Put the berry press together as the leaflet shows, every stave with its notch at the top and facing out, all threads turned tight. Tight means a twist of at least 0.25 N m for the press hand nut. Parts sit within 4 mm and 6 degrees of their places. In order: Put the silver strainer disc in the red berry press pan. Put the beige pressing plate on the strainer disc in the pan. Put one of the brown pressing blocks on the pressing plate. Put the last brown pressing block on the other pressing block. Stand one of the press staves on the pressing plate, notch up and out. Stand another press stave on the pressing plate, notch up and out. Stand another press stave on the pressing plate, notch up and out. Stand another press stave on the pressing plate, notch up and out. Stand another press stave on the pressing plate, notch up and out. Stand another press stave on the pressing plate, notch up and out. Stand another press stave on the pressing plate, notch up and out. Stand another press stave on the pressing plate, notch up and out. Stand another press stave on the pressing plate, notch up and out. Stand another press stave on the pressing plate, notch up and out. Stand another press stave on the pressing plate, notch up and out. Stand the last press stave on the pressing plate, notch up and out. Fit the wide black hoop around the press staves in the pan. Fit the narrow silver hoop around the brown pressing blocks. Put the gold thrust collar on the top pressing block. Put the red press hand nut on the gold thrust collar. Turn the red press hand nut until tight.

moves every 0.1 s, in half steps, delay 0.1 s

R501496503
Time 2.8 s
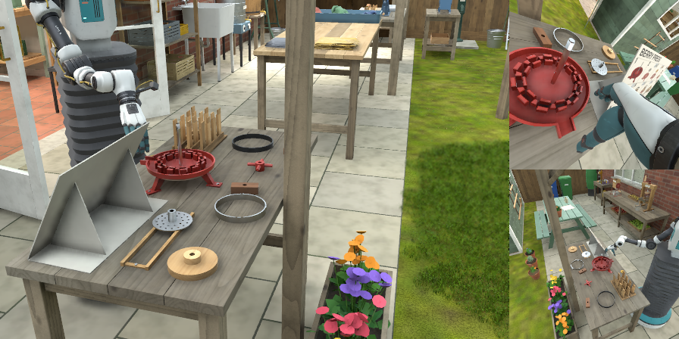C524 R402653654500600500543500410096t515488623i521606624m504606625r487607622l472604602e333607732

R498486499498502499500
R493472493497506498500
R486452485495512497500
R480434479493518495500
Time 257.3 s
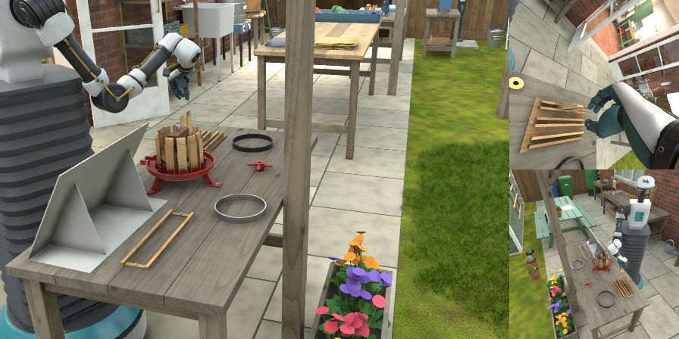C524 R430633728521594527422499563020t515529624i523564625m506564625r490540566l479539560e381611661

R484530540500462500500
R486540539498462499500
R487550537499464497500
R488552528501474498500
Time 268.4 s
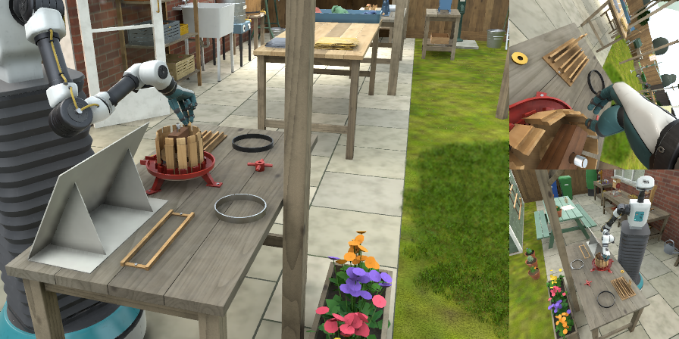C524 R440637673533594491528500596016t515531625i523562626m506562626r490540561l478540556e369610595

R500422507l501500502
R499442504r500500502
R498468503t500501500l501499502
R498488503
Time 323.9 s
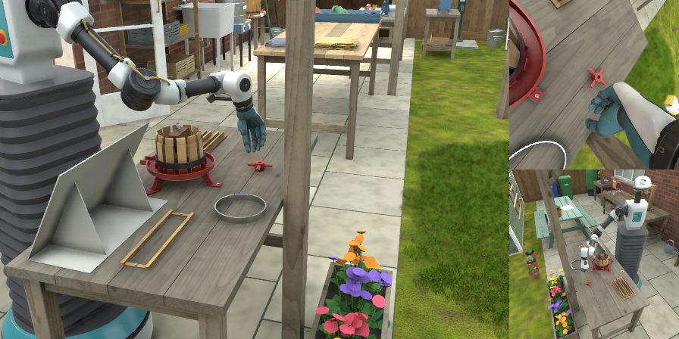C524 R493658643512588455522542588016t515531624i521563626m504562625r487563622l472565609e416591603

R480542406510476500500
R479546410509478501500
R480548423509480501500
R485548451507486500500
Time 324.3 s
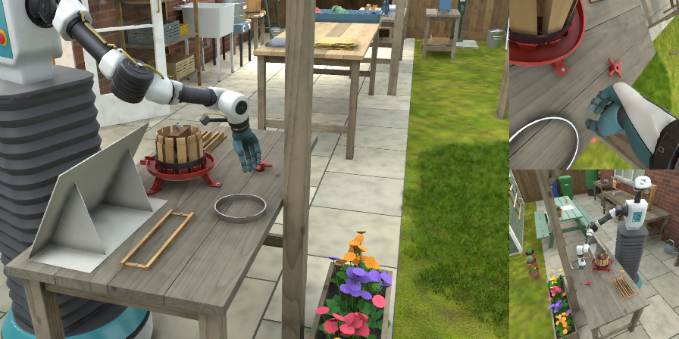C524 R490668625519591463506536593016t515531624i521563626m504562625r487563622l472565609e415582592

R491542477
R495526497500498500500
R496506502
hold
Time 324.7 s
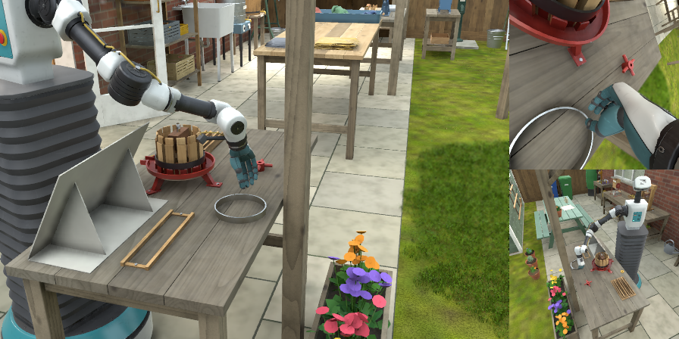C524 R489676620520592467502534594016t515531624i521563626m504562625r487563622l472565609e413585593

hold
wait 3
R498496503
hold
hold
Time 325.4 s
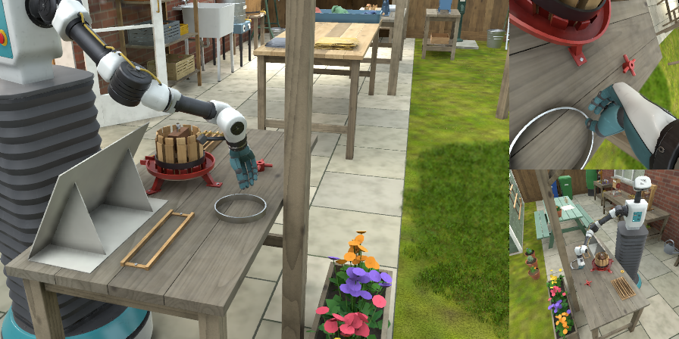C524 R489676620520592466502534594016t515531624i521563626m504562625r487563622l472565609e413586594

hold
R491512499
R486528495
R488534497
R494530498500498500500
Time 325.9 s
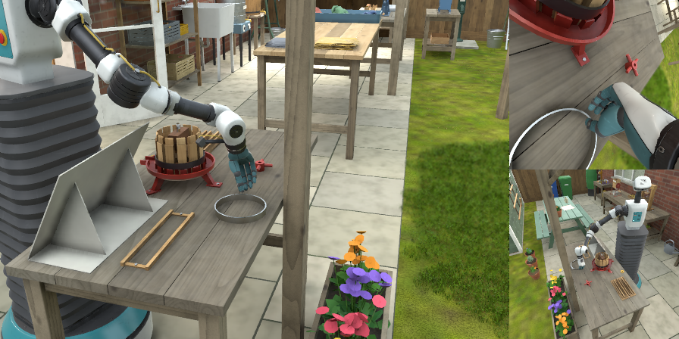C524 R487680619520592466502534594016t515531624i521563626m504562625r487563622l472565609e412589596

R497518501
hold
hold
hold
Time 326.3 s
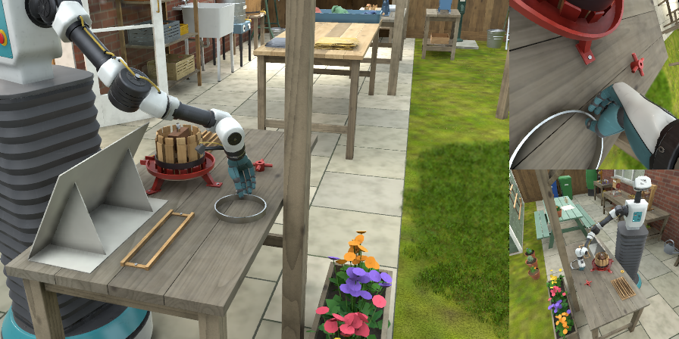C524 R487683619521592467501534594015t515531624i521560625m504562625r487563622l472565609e412591598

Rt500505500i500496500m500495500r500495500l500494500
hold
Rt500505500m500495500r500495500l500494500
Rt500505500i500496501m500495500r500494500l500494500
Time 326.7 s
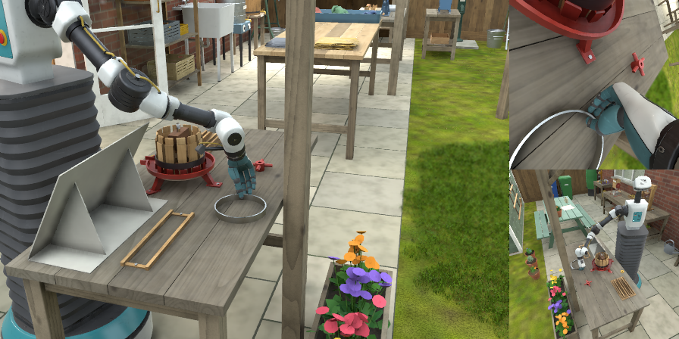C524 R487684619520592467501534594006t515536624i521556625m504558625r487558622l472559609e412591598

Rt500504500i500497501m500495500r500495500l500494500
Rt499500500i500496501m500495500r500494500
Rt500506498i500497499m500499499r500495500l501496500
Rt502518493i499492496m500497498
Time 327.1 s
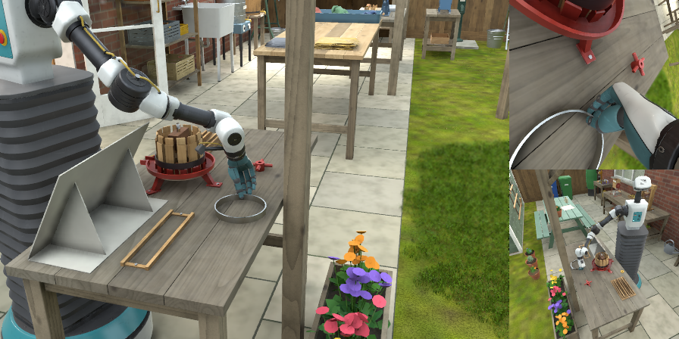C524 R487684619521592467501534594002t515536625i521553626m504552625r487551622l472553610e412591598

Rt504529487i499487493m501495496
Rt504530485i499485492
Rt503528486i498483492m501494497r500499500l500499500
hold
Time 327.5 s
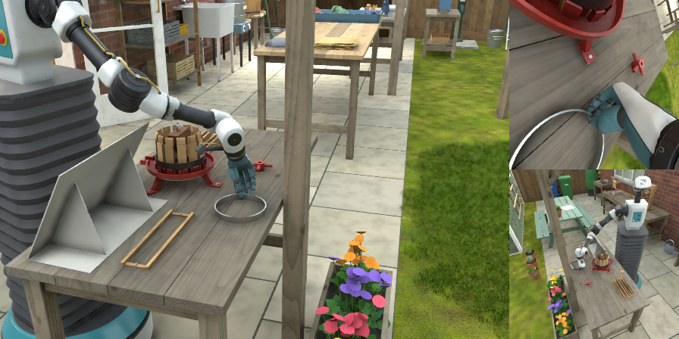C524 R487684619520592467501534594000t517540624i526552625m505552624r487549622l473551610e412591598

hold
hold
R499472502
R498446503
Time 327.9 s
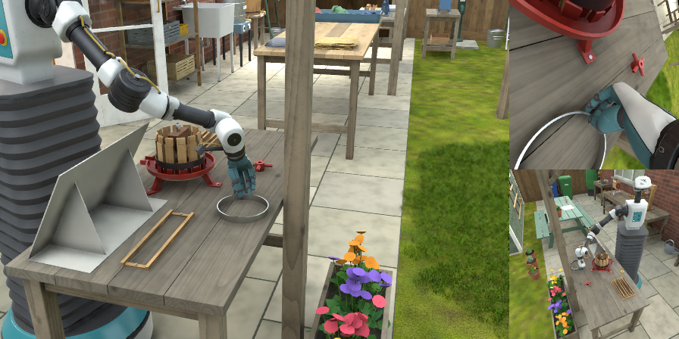C524 R487683619520592467501533594000t516539624i528551625m505553624r487549622l473551610e411590597

R501422516498504499500t503529486i492485492m500492496r501495498
R501414534500508500500
R503418563500512500500
R505428588500516500500t506529486i500485493r500501500
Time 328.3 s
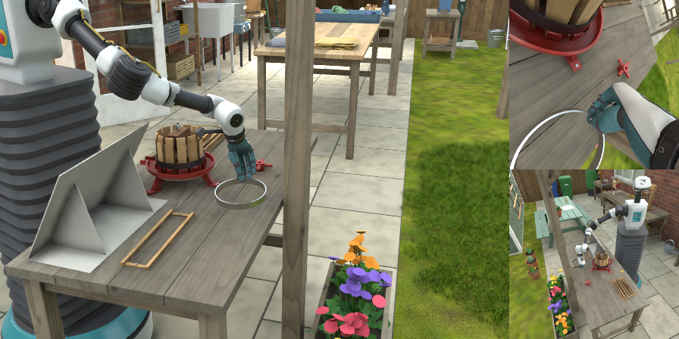C524 R488667626519592467505533594000t515539624i517553625m505552624r488545620l473551610e415578589

R508434602502518501500t505529486m500494497
R510436602502520501500
R509434603500520500500t499528486i503482492m500497498r500499499
R508434602501518498500
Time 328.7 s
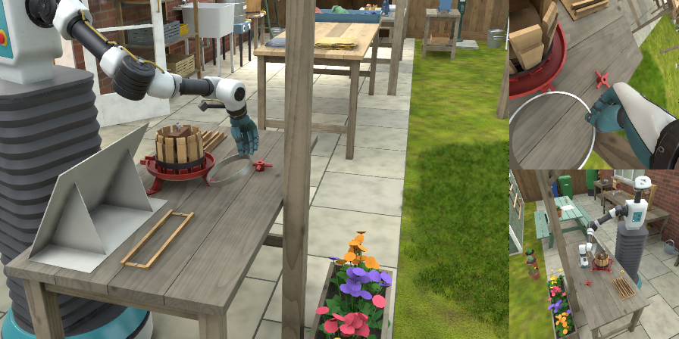C524 R489656644515593466517532593000t521541624i516555625m504548622r488547621l473551610e416581593

R506434601503518499500t495526487i502479491m500500501r501497499
R507434599502518501500i496480491m500498499r501499500
R508434602500520500500i495482492m501494497
R508434602501520498500i496483492m501491494
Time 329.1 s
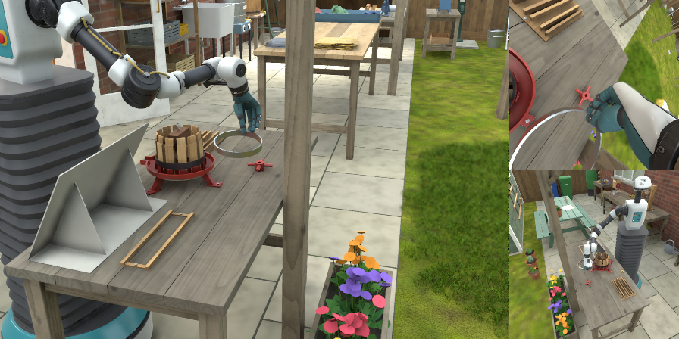C524 R491643665510593466529530591000t518539624i523553625m504552624r488545620l473551610e417592608

R506434601501518498500
R507434599501518498500
R507436599500518500500t496529486m500495498
R506438594500518500500i492487494m500493497
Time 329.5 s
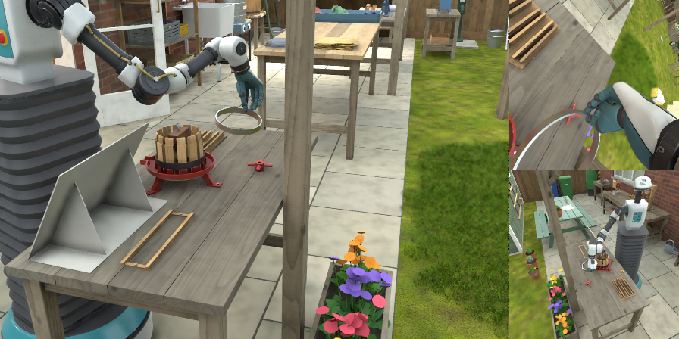C524 R493629688506594466543528586000t516538624i527549624m505552623r489545620l473551610e419597640

R503446580501514498500t501530486i493489495m500491496
R502458557499510497500t504529486m501489494
R498480528498506499500t507522489i500489495m501493497r499502500l500502500
Rt507522489
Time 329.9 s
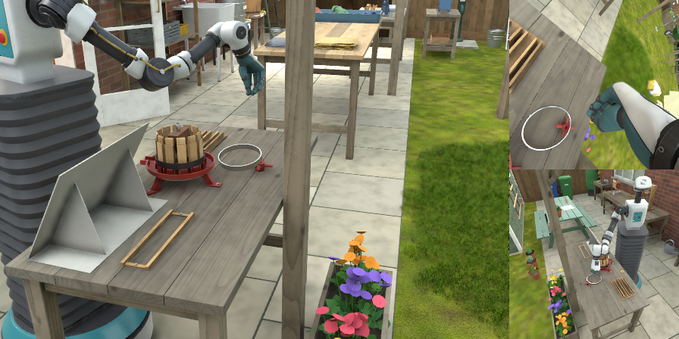C524 R494621701504594466550528582000t512547621i522547623m505553624r489545620l473551610e419594655

R499498497
Ri496492496r500501500
Rm500491496
Rt505518490
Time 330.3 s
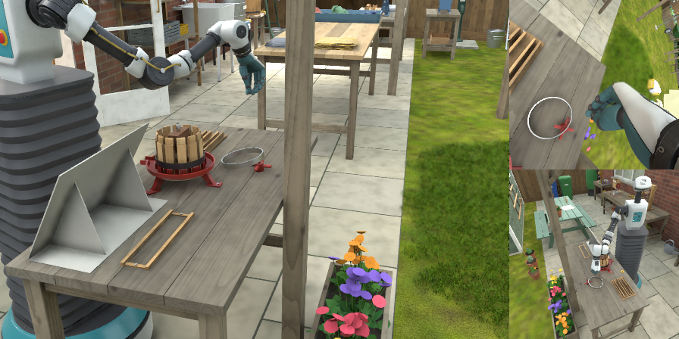C524 R494621701503594466551528582000t512550620i521546623m504554625r488547620l473553610e419593657

Rt505511495i499494497m500493497r500501500
R496496499t504503498i501498500m500495498r500502501
Rt503494501i502503502m500498499r500503501
Rt502492501i502504502m500499500
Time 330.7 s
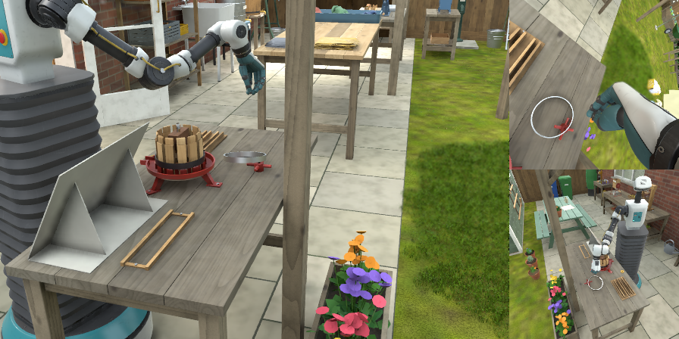C524 R494621701503594466551528582000t512549620i521546624m503554625r488549621l473553610e419594657

R497496498
Ri501505502
Ri501505502r500501500
B500502498
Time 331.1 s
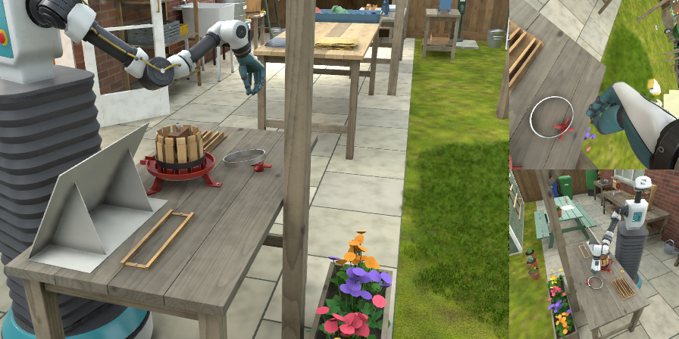C524 R494621701503594466551528582000t513543621i523551626m504554626r488550621l473553610e419594657

Rt501501500i500499500m500498499 B500510489
Rt502513496i499492497m500495498r500499500 B501522476
Rt500495502i499500500m500498500r500500501 B503535462
Rt500495502 B504546450
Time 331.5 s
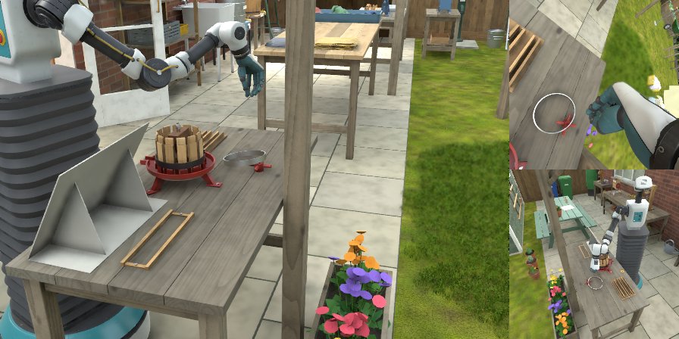C524 R491622694501594466556528578000t513545621i523550626m503552625r488551621l473553610e412594656

Rt500495502 B505554441
Rt501498501 B506561433
Rt501500501m500499500 B507564429
Rt501501501i500499500 B507564429
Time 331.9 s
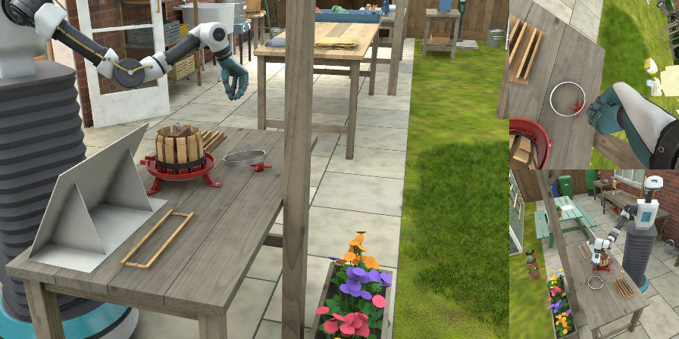C524 R474621680495594466570528566000t514540623i522551626m504551625r488551622l473553610e391594656

B506562432
Rt501503501 B506556438
Rt502505499i499496498m501498499 B505549445
Rt503516494i498491496m501495498 B503539456
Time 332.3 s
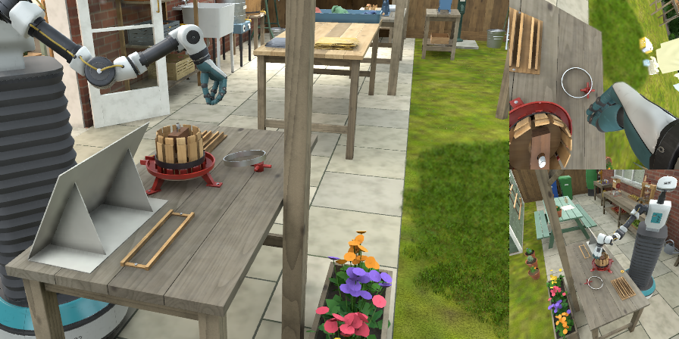C524 R458621668489594467581528552000t514541625i522550626m504551626r488551622l473553610e372593660

Rt502513495i498493497m501496498 B502528468
Rt502508497i499497499m500498499 B501515484
Rt502503499i501500500m500500499
Rt502502499i501501500
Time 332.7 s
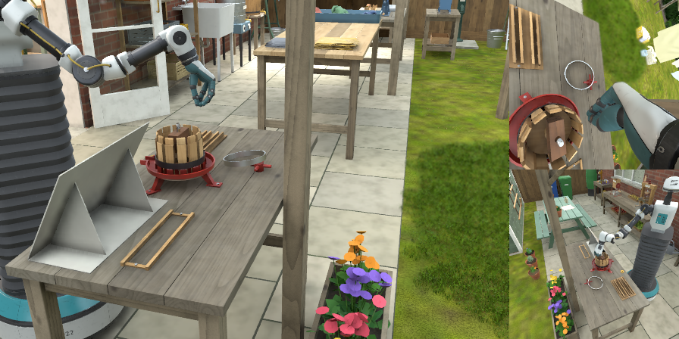C524 R452621665486594468584528547000t513541624i521549625m504550625r488551622l473553610e365593662

hold
Rt501503499m500499500
hold
hold
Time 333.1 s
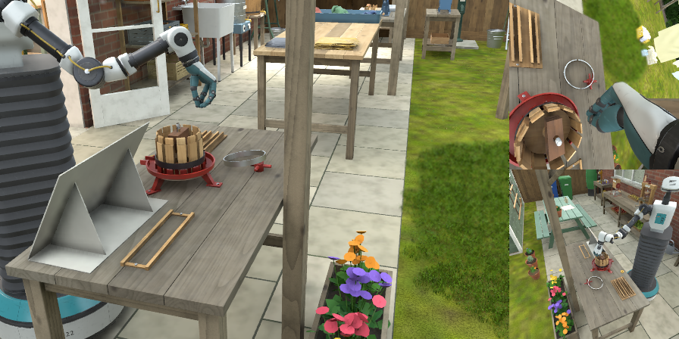C524 R453621664486594468584528547000t513540624i521548625m504550625r488551622l473553610e365594662

Rt501503498
hold
hold
Ri501502500
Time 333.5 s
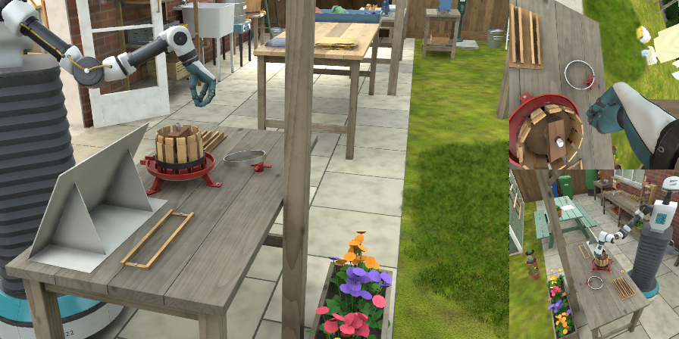C524 R453621665486594468584528547000t513539623i521548625m504549625r488551622l473553610e365594662

R497498501
R496512499
R493528495
R493536493501502498500
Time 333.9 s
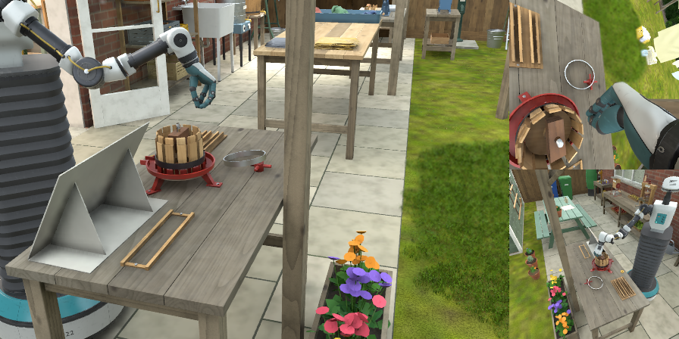C524 R452624664486594468584528547000t513540623i522548625m504549625r488551622l473553610e364595662

R496532492
R496518495
hold
hold
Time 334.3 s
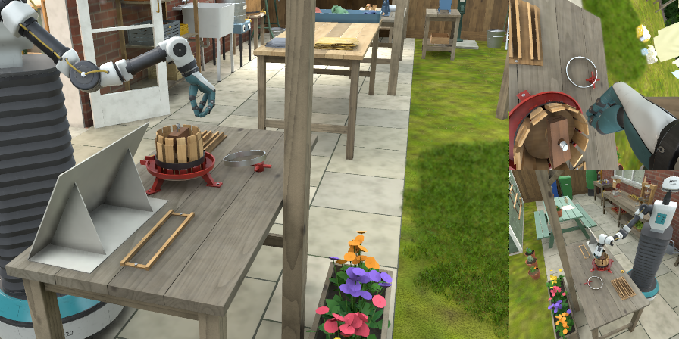C524 R452630663487594469584527546000t513540623i522548625m504549625r488551622l473553610e363596660

R498496503
hold
hold
hold
R497480501t501502500i501503501m500501500r499501500l500501500
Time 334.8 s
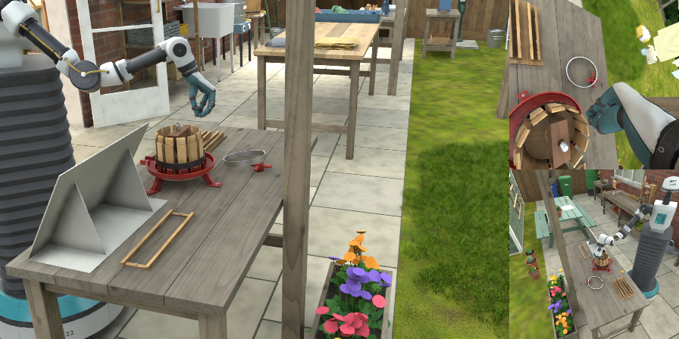C524 R452630663487594469584527546000t513540623i522548625m504549625r488551622l473553610e363596661

R497466501t501497500i501507501m500506500r499505500l500505500
R497458501t500492500i501512501m500510501r500510500l499510500
R497462501t500490500i501514501m500511500r500510500l500507500
R497476501t500493501i500513501r500507500l501506499
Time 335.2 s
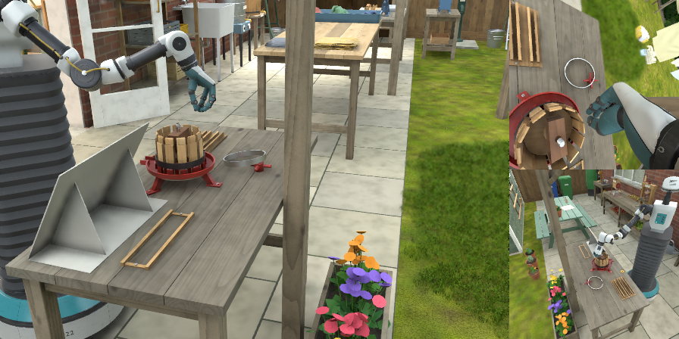C524 R452623663487594469584527546009t513533623i523556626m504558625r487559622l472561610e364594660

Ri499507500m500504500l501504500
R496496502
Rt501500500
Rt501501500 B500500501
Rt501501500i499499499 B504498508
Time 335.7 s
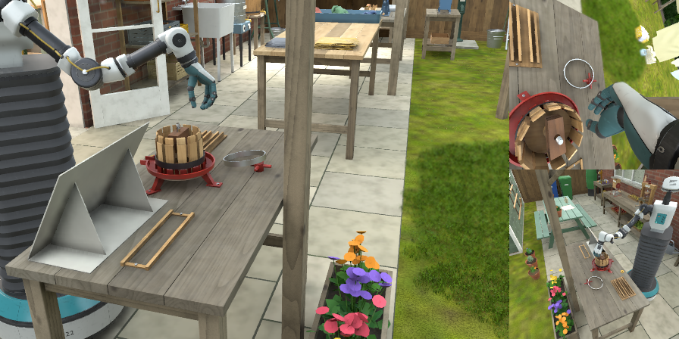C524 R452622663487594469584527546017t514530624i522563626m504562625r487562622l473564610e364594660

B512493521
R502498501 B522488536
B530484549
B537481560
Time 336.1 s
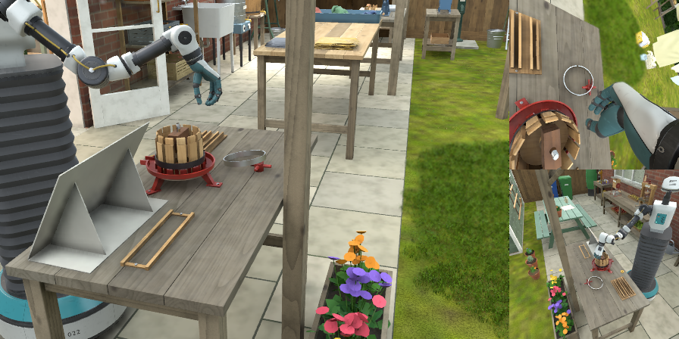C524 R461621675490594468581527553016t515531624i521562625m504562625r487562622l473564610e379594668

B541479568
B543478572
B544478574
B542479571
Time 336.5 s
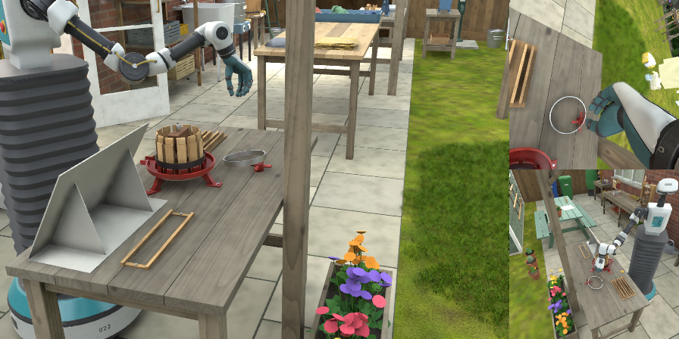C524 R487622712496594467568527568016t515531624i521562625m504562625r487562622l473564610e406594689

B539481565
B534483557
B527486544
B517490530
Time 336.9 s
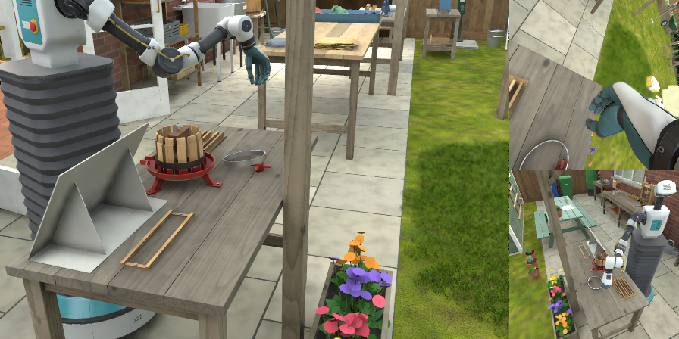C524 R502622750502594466555527579016t515531624i521562625m504562625r487562622l473564610e425594710

B509495515
hold
hold
hold
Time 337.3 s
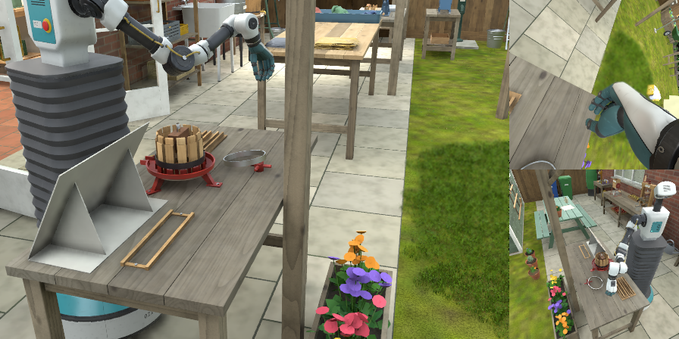C524 R503622758503594466552527581016t515531624i521562625m504562625r487562622l473564610e428595713

hold
hold
hold
hold
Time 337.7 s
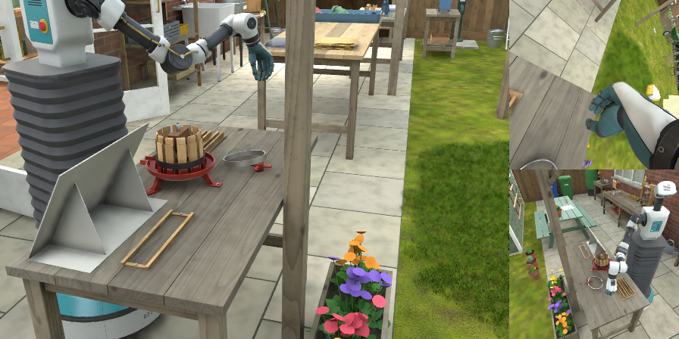C524 R503622758503594466552527581016t515531624i521562625m504562625r487562622l473564610e428594714

hold
hold
hold
R496510485
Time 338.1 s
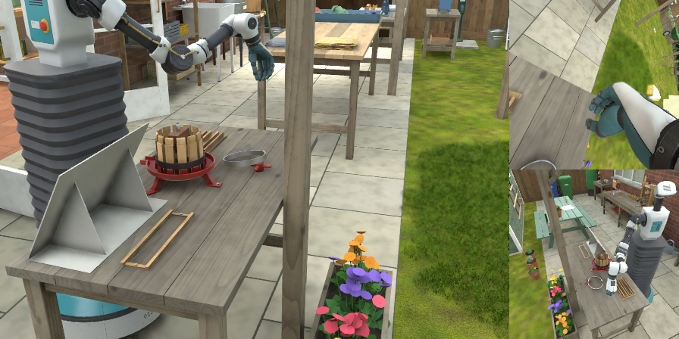C524 R503622758503594466552527581016t515531624i521562625m504562625r487562622l473564610e428594713

R495526468499502502500
R495546443496502502500
R493558429496502502500
R490564423496502502500
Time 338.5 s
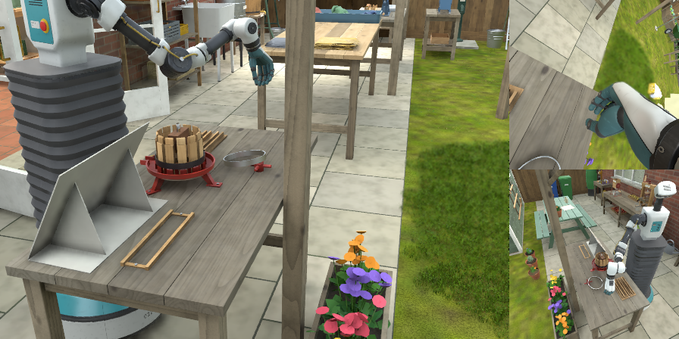C524 R503629750502594465552529580016t515531624i521562625m504562625r487562622l473564610e427598703

R491566421496504502500
R493566422496504502500
R493566422495502504500
R492566424495502504500
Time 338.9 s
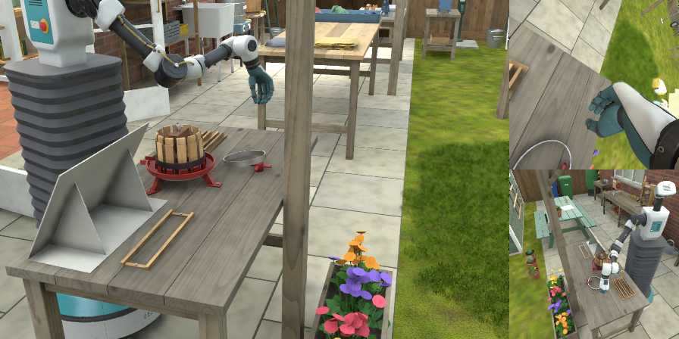C524 R502644733499593462553532578016t515531624i521562625m504562625r487562622l473564610e424600687

R492566424496502502500
R492564424496504502500
R492566424496504502500
R493566432496502502500
